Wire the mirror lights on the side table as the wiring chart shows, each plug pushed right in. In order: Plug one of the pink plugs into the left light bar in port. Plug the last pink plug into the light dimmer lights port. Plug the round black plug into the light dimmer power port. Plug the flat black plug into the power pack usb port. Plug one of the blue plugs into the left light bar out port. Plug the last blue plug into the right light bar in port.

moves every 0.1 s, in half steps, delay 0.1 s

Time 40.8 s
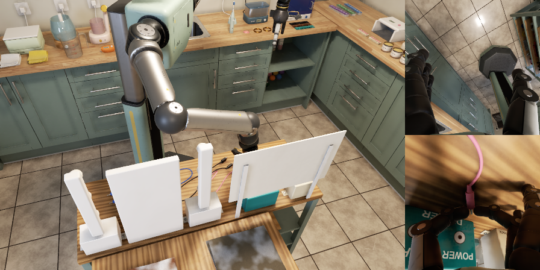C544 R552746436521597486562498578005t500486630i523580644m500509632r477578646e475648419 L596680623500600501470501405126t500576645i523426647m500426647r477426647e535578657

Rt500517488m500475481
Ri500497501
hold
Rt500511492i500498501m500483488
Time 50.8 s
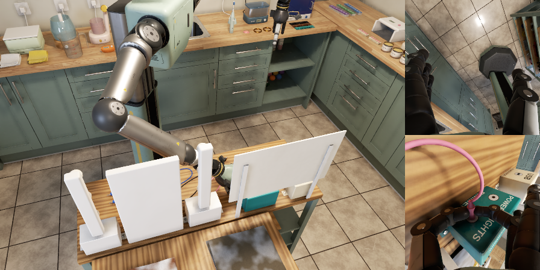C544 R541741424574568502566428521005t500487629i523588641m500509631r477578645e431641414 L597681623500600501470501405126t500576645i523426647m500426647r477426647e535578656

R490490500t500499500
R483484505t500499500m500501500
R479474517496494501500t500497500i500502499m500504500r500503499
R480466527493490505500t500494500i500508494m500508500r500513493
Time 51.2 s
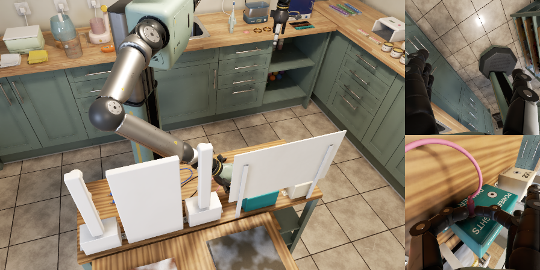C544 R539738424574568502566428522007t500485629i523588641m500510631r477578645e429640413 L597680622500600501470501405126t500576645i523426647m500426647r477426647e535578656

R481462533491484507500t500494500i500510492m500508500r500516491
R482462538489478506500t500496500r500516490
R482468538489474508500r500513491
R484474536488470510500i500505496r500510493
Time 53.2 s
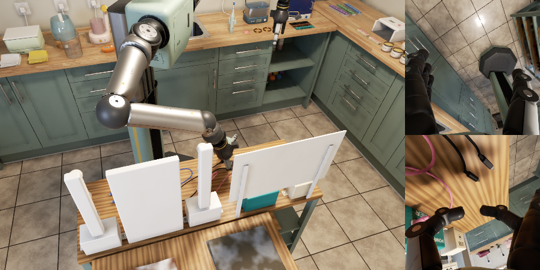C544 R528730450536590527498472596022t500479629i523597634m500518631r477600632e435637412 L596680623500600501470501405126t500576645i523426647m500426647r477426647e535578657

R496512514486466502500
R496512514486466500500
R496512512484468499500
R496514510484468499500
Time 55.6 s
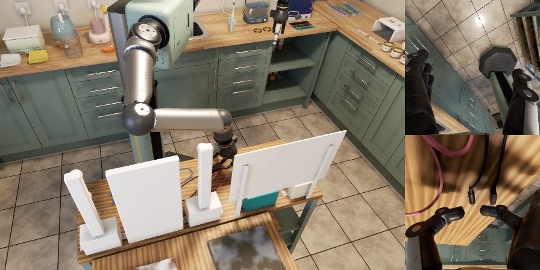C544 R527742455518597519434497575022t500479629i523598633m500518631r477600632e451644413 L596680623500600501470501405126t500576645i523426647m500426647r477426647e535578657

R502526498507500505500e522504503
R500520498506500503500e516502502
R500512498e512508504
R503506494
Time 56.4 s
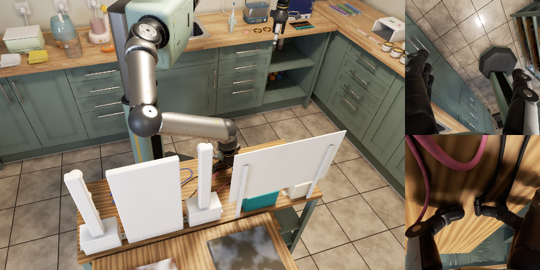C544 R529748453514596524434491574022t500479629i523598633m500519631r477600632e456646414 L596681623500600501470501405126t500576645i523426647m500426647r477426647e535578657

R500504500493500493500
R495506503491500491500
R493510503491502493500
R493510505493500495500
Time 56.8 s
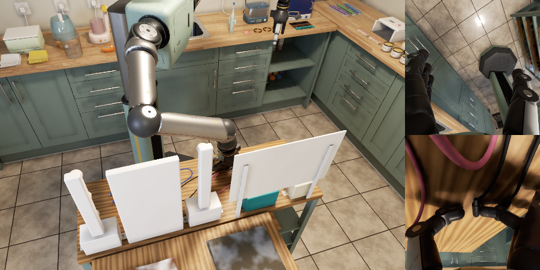C544 R530749452518597519434497575021t500479629i523599633m500518630r477600632e455647414 L596680623500600501470501405126t500576645i523426647m500426647r477426647e535578657

Ri500503497
hold
hold
R496504501i500498502
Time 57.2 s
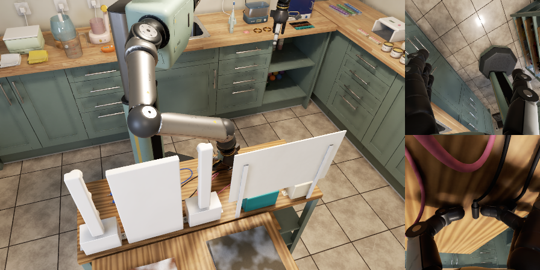C544 R530750453518597518433499575022t500479629i523602630m500519631r477600632e455647414 L597681623500600501470501405126t500576645i523426647m500426647r477426647e535578657

Ri500498501
Rt500502500i500501498m500497500r500503498
R494506499t500505500i500501499m500495500
R494508499m500495500
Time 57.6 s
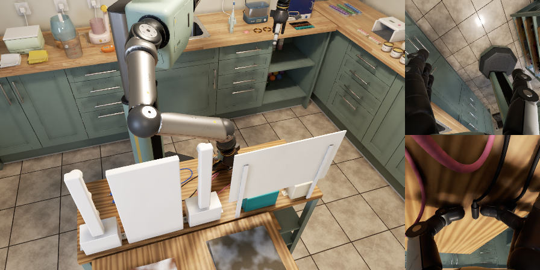C544 R530750453518597518433498575020t500480629i523602630m500518631r477601631e455647414 L596680623500600501470501405126t500576645i523426647m500426647r477426647e535578657

Rt500504500m500495500
Rt500503500m500495500
Rt500503500m500495500
Rt500503500m500495500
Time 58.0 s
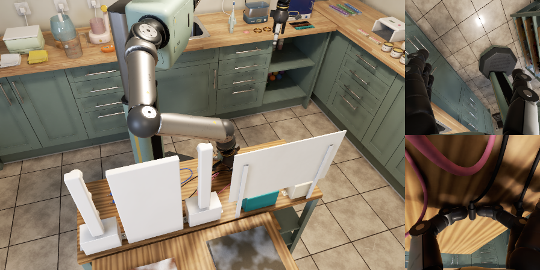C544 R530750453518597518434499575010t500484629i523604628m500512631r477602629e455647414 L596681623500600501470501405126t500576645i523426647m500426647r477426647e535578657

Rt500499500m500499499
Rt500506496i500497503m500489493r500497503
R496504499t500512493i500494505m500480487r500494505
R496500499t500515490i500491508m500476482
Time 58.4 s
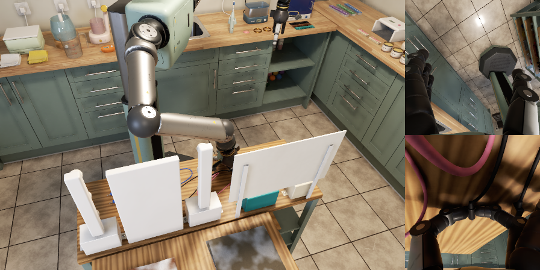C544 R530750453518597518434499575006t500485628i523604628m500509629r477602630e455647414 L596681623500600501470501405126t500576645i523426647m500426647r477426647e535578657

R496492501t500515491i500492507m500477484r500494505
R496482499498504498500i500494505r500494505
R500472500498512498500t500516490i500492507r500493505
R504464501500520498500t500515490i500491507r500493505
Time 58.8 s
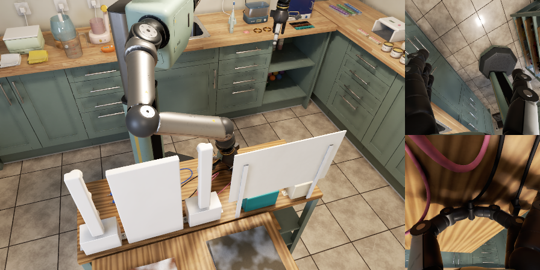C544 R529747452519597517436499577005t500486629i523597634m500509630r477595636e454646414 L596680623500600501470501405126t500576645i523426647m500426647r477426647e535578657

R506458501502526498500t500512493i500493505m500482488r500495504
R506456501502532500500t500508495i500493504m500487492r500493504
R508456501502536500500t500507496i500496502m500488493r500496502
R510458500502536500500t500508495i500498501m500487492r500499500
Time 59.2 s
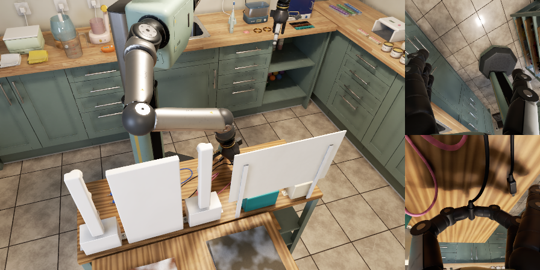C544 R531739452523596514454498589005t500486629i523588641m500509630r477586642e452644413 L596680623500600501470501405126t500576645i523426647m500426647r477426647e535578657

R512460498502536502500t500510494i500495503m500484490r500505497
R512466498502536502500t500512493m500482488
R517470497502538500500t500512492m500481487
R517474497502538500500t500511494m500483489
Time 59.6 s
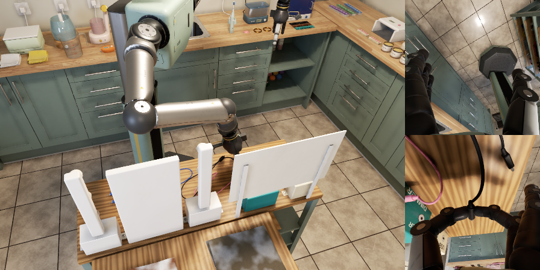C544 R534731452525596509476497597005t500486629i523584643m500509630r477585643e453642413 L596680623500600501470501405126t500576645i523426647m500426647r477426647e535578657

R517480497502538502500t500510494m500484490
R517486495500538502500t500509495m500486491e530494503
R518490491500536502500t500507496m500488493e532496505
R518492491500536502500t500508495m500486492
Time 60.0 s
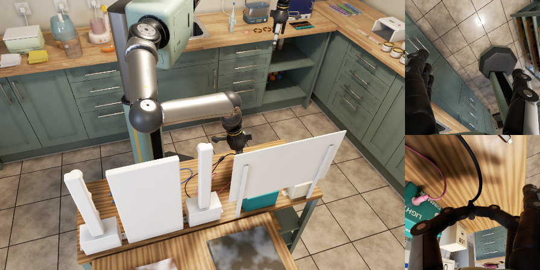C544 R539727450526597501509496600005t500486629i523582644m500509630r477588641e457641414 L596680623500600501470501405126t500576645i523426647m500426647r477426647e535578657

R520496489500538500500t500507496m500488493
R520500489500538500500
R518504487500536502500t500508495m500488492
R521506485500538502500t500507496m500488493
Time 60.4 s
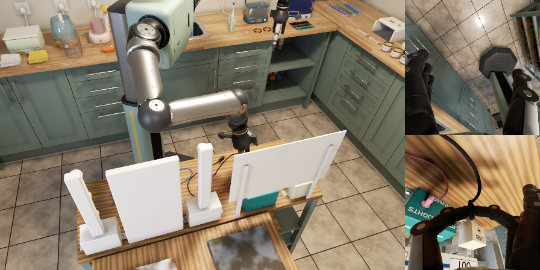C544 R543727447524597494537496593005t500486629i523582644m500509631r477588641e463642415 L596680623500600501470501405126t500576645i523426647m500426647r477426647e535578657

R521508485500538500500
R519512485500536500500
R517516484500538502500e539496512
R516520486500538502500e541492512
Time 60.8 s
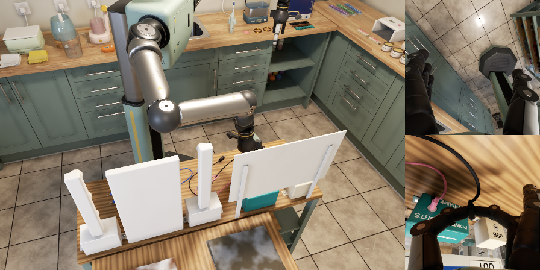C544 R548729443521597488561497579005t500486629i523582644m500509631r477588641e470644417 L597681623500600501470501405126t500576645i523426647m500426647r477426647e535578657

R516522486498536502500e540496514
R512524486498536502500e540498516
R512524486500538502500e540502518
R512524488500536502500e534508517
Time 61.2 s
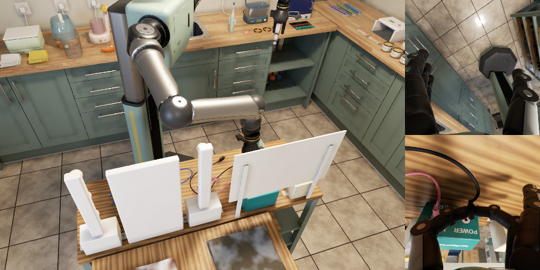C544 R551735440515597482581499558005t500486629i523582644m500509631r477588641e478643420 L597681623500600501470501405126t500576645i523426647m500426647r477426647e535578657

R510524489498536502500e534504517
R506522491498534502500e534498517
R505518493500528500500e528504517
R505512495500520500500e520506513
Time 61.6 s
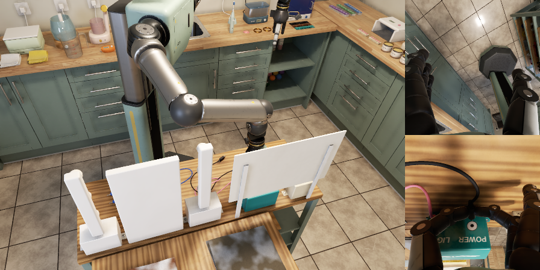C544 R553740437508597478594500535005t500486629i523582644m500509631r477588641e485643423 L597681623500600501470501405126t500576645i523426647m500426647r477426647e535578657

R501504496500510500500
hold
hold
hold
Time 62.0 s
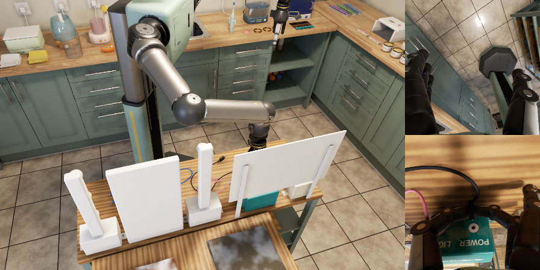C544 R554741436507597478596500528005t500486629i523582644m500509631r477588641e487644425 L597681623500600501470501405126t500576645i523426647m500426647r477426647e535578657

R502496490502498500500
R503492478504496501500
R504494476
R503498482
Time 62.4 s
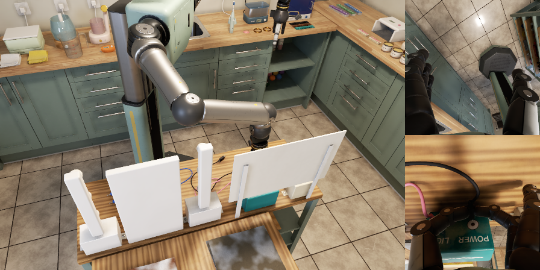C544 R555741434507598479595500530005t500486629i523582644m500509631r477588641e487643424 L597681623500600501470501405126t500576645i523426647m500426647r477426647e535578657

R502500486
R502502488
R502502490
R501500492
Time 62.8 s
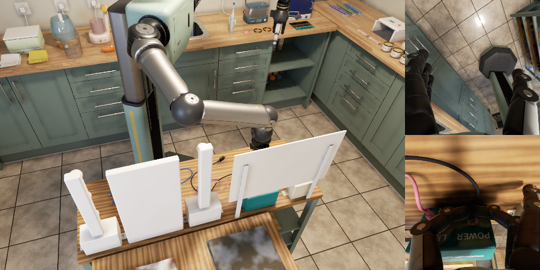C544 R555741431507598479595500530005t500486629i523582644m500509631r477588641e486643424 L596681623500600501470501405126t500576645i523426647m500426647r477426647e535578657

R502500490t500509495m500486491
R502498488t500510494m500484489
R502498486t500512493m500481487
R502498484t500513492m500479485
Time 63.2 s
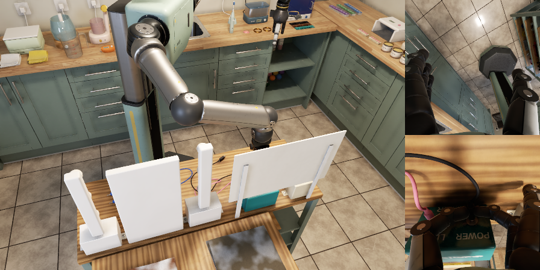C544 R556741430507598480595500532005t500486629i523582644m500509631r477588641e486643424 L596681623500600501470501405126t500576645i523426647m500426647r477426647e535578657

R503496482t500515490m500477483
R505496481m500476482
R506496477
R508496473
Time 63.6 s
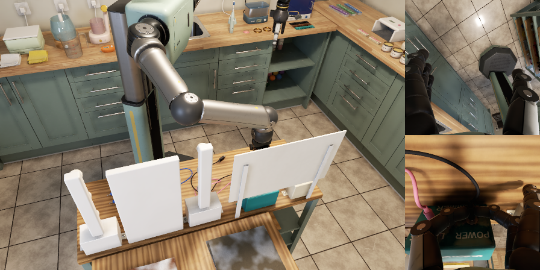C544 R556741430507598480594500534005t500486629i523582644m500509631r477588641e486643424 L596681623500600501470500405126t500576645i523426647m500426647r477426647e535578657

R509496469
R510496465
hold
hold
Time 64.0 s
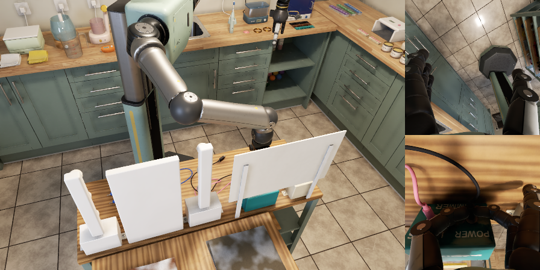C544 R556741429507598481593500536005t500486629i523582644m500508631r477588641e486643424 L596681624500600500470500404126t500576645i523426647m500426647r477426647e535578656

hold
R505498481
R501498494
R497498508
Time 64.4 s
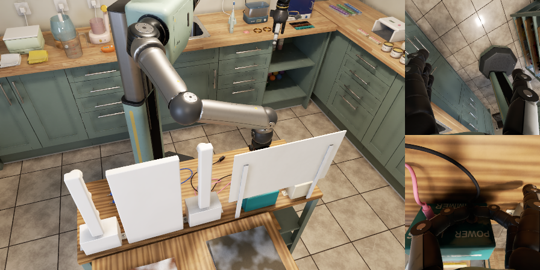C544 R556741429508598480593500537005t500486629i523582644m500508631r477588641e486643424 L596681623500600501470500405126t500576645i523426647m500426647r477426647e535578656

R493496517
R490496527
R487496532
R490496523500506500500t500512492m500481486
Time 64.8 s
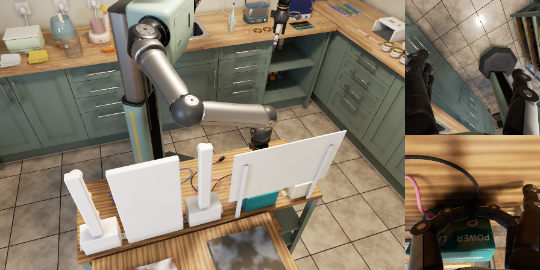C544 R555741433507598480595500532005t500486629i523582644m500508631r477588641e486644423 L597681622500600501470501405126t500576645i523426647m500426647r477426647e535578656

Rt500509495i500498501m500486491r500499501
Rt500507496i500499500m500489493
Rr500500499
Rr500501499
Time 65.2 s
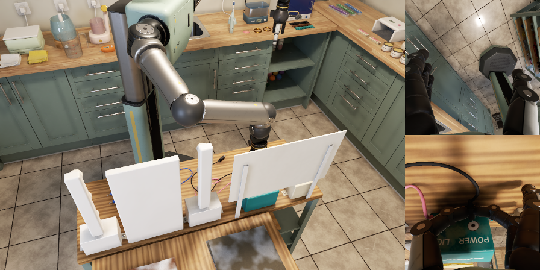C544 R554741435506598479595500530005t500486629i523581644m500508631r477587641e486644424 L596681623500600501470501405126t500576645i523426647m500426647r477426647e535578657

Ri500498500r500499500
Ri500498501
Rr500491505
Rr500495502
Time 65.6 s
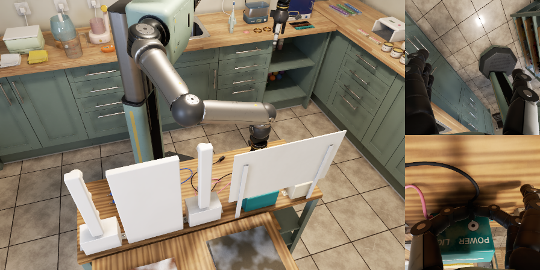C544 R554741435506598479596500530005t500486629i523579644m500509631r477586641e486644424 L596680623500600501470501405126t500576645i523426647m500426647r477426647e535578657

hold
Rr500498500
Rr500496501
Rr500495501
Rr500495502
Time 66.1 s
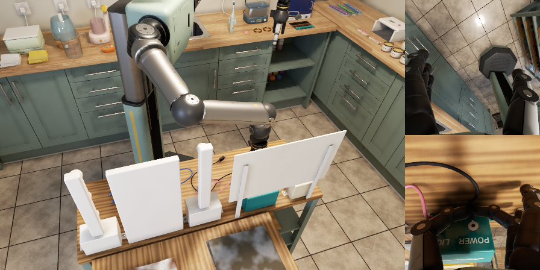C544 R554741435506598480596500530005t500486629i523579645m500509631r477578644e486644424 L597681623500600501470501405126t500576645i523426647m500426647r477426647e535578657

hold
hold
R500496498498500500500
R501494494498502500500
R502496490
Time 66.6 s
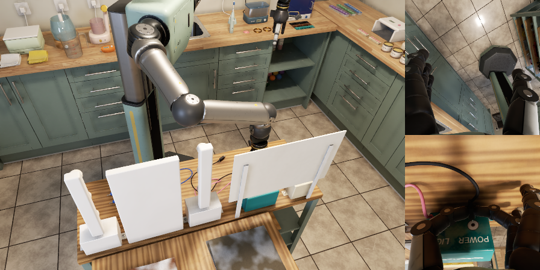C544 R554741434506597479596500530005t500486629i523579645m500509631r477574646e487644424 L596681623500600501470501405126t500576645i523426647m500426647r477426647e535578657

R502498486
R504500486
R502500486
R502502490
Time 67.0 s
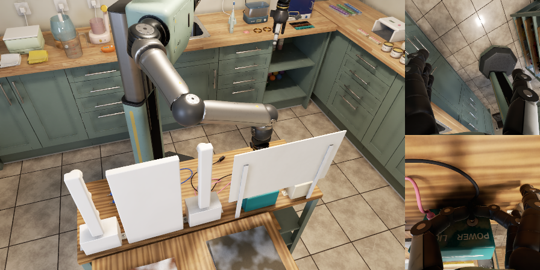C544 R555741431506597479596500529005t500486629i523579645m500509631r477574646e487644424 L596681623500600501470501405126t500576645i523426647m500426647r477426647e535578657

R501502492
R499500494
R499498494
R499496492
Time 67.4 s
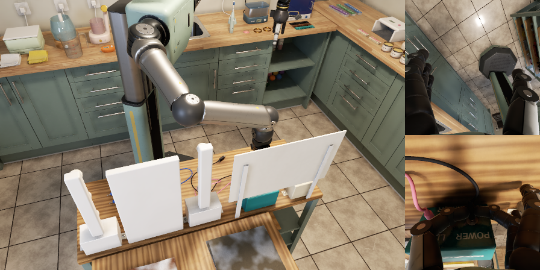C544 R556741430506598479596500529005t500486629i523579645m500509631r477574646e487644424 L596681623500600501470501405126t500576645i523426647m500426647r477426647e535578657

R502496490
R502496488
R502498486
R502498484
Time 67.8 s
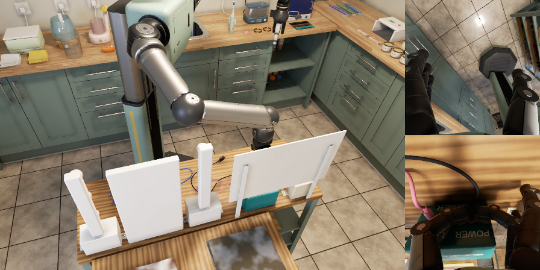C544 R556741429506598479596500529005t500486629i523579645m500509631r477574646e487644424 L596681623500600501470501405126t500576645i523426647m500426647r477426647e535578657

R503498480
R505496481
R505496481
hold
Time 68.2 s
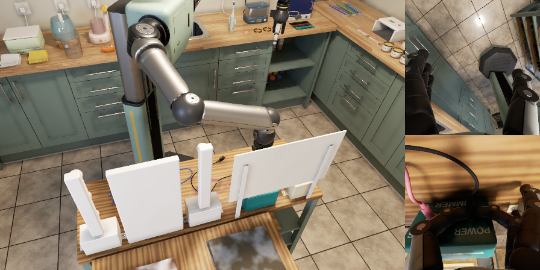C544 R557741427506598479596500529005t500486629i523579645m500509631r477574646e487644424 L597681623500600501470501405126t500576645i523426647m500426647r477426647e535578657

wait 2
R499498494t500504498m500494497r500498500
R499498496t500501500m500499500r500501500
R498498498t500499500m500501500r500501500
R498500500r500501500
R498500502t500498500m500501500
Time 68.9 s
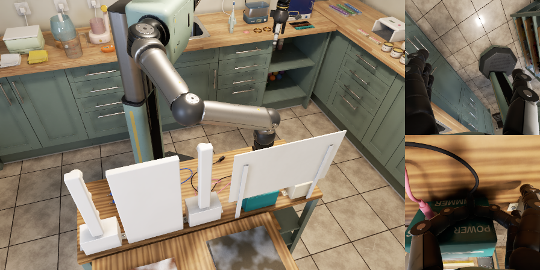C544 R557741426506597479596500529006t500486629i523579645m500509631r477575646e487644424 L597681623500600501470501405126t500576645i523426647m500426647r477426647e535578657

R497498504t500498500i500502499m500502500r500501499
R494494509498496500500t500494500i500506497m500507500r500506497
R491490517496490499500t500491500i500514492m500510499r500514493
R490488523496486497500t500494500i500516490m500508500r500519490
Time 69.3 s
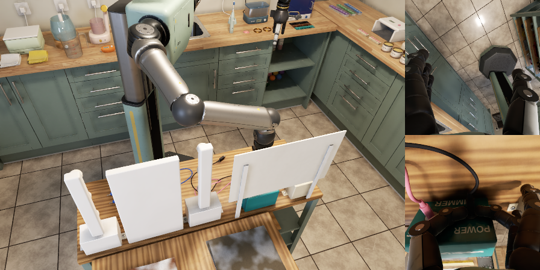C544 R557740427507597478595500530011t500483629i523581644m500512631r477576645e486644424 L597681622500600501470501405126t500576645i523426647m500426647r477426647e535578657

R490486525496486497500t500498500i500516489m500504500r500516491e497488495
R491488519496490497500t500501500i500511492m500501500
R494492513498492500500i500507494r500511492
Rt500501500
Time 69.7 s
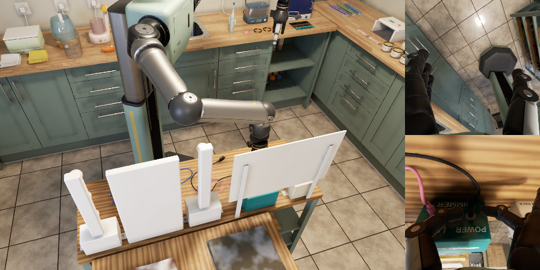C544 R555738431510597476592500538024t500478629i523597634m500519631r477593636e485642423 L596681623500600501470501405126t500576645i523426647m500426647r477426647e535578657

R498496502i500502498r500506495
hold
Ri500503498
R498500500i500504496
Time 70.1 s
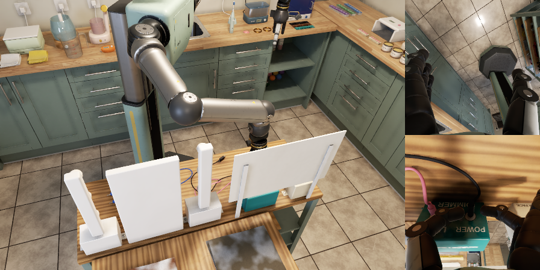C544 R555738432510597476591500541022t500479629i523599632m500519631r477602630e485642423 L597681623500600501470501405126t500576645i523426647m500426647r477426647e535578657

R501506496i500503497
R501512492
R502516490
R501514492500502500500
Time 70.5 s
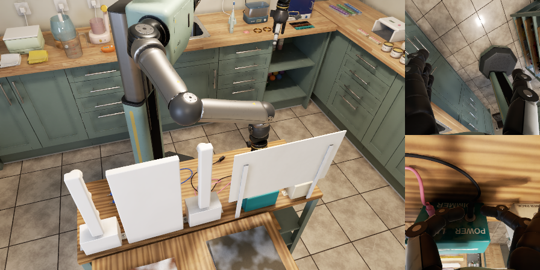C544 R555739432510597476591500541022t500479629i523602629m500519631r477602629e485642423 L596681623500600501470501405126t500576645i523426647m500426647r477426647e535578657

R499510494
R499506496
hold
hold
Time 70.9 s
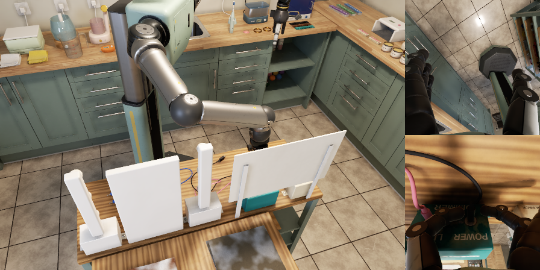C544 R556742430510597476592500540022t500479629i523602629m500519631r477602629e485643423 L597681623500600501470501405126t500576645i523426647m500426647r477426647e535578657

hold
Rt500504500m500496500
Rt500505500m500495500
Rt500505500m500495500
Rt500504500m500495500
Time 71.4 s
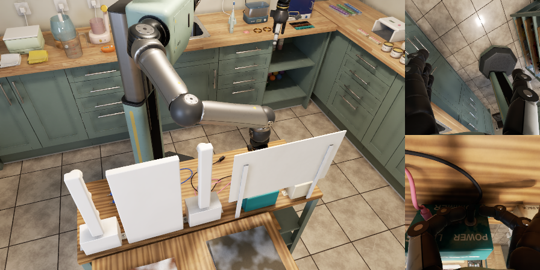C544 R556742430510597476592500540016t500482629i523602629m500516631r477602629e485643423 L597681623500600501470501405126t500576645i523426647m500426647r477426647e535578657

Rt500503500m500495500
Rt500498500m500495500
Rm500495500
Rt500502498m500496497
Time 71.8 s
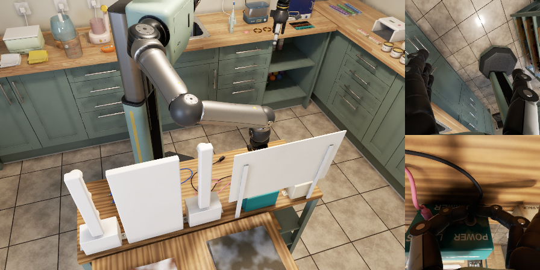C544 R556742430510597476592500540010t500484629i523602629m500511631r477602629e485643423 L596680623500600501470501405126t500576645i523426647m500426647r477426647e535578657

Rt500509495i500495504m500487491r500496504
Rt500515491i500494505m500480485r500494505
Rt500516490i500494505m500479484r500494505
Rt500516491i500494505m500479485r500494505
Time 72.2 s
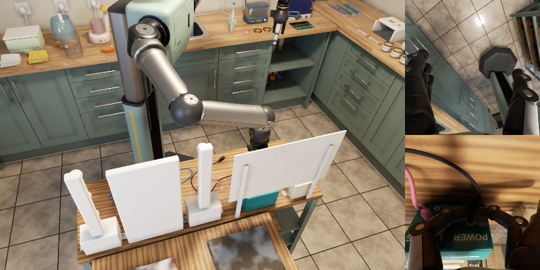C544 R556742430510597476592500540005t500485628i523598633m500508629r477599633e485643423 L597681623500600501470501405126t500576645i523426647m500426647r477426647e535578657

Ri500494505r500494505
Ri500493505r500493505
Ri500493504
R500496500i500493504m500478484
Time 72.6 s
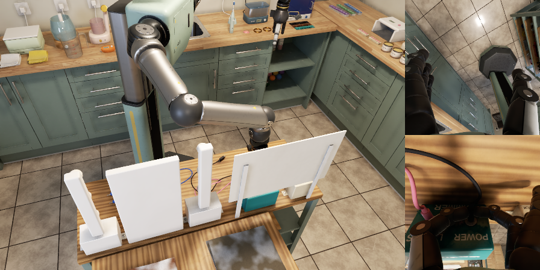C544 R556742430510597476592500540005t500486628i523591638m500508629r477591638e485643423 L596680623500600501470501405126t500576645i523426647m500426647r477426647e535578657

Ri500493504r500496503
R500496498i500493504r500495503
R501496496i500493504
R501496494r500499500
